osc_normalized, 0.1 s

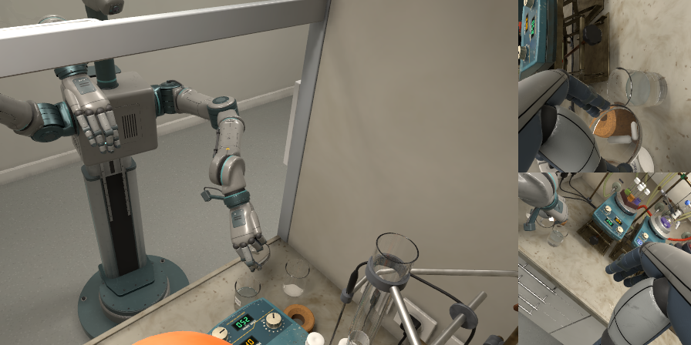R 489 -141 1287, 0 0 -100, 98 18 0, 93, tips 15 -10 122, 21 103 119, 4 105 123, -13 105 119, -28 101 98. L 769 113 1025, 26 46 -85, -79 60 8, 66, tips 15 -7 122, 24 -87 123, 6 -88 123, -8 -28 65, -17 -31 57. Camera 1311 -324 1784, -64 50 -59, 56 82 8

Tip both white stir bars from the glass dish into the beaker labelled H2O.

[0.000, 0.000, 0.000, 0.000, 0.000, 0.000, -1.00, 0.000, 0.000, 0.000, 0.000, 0.000, 0.000, 0.000, 0.000, 0.000, 0.000, 0.000, 0.000, 0.000, 0.000, 0.000, 0.023, -0.014, -0.003, 0.018, 0.010, -0.051, -0.10, 0.000, 0.000, 0.000, 0.000, 0.000, 0.000, 0.000, 0.000, 0.000, 0.000, 0.000, 0.000, 0.000, 0.000, 0.000]
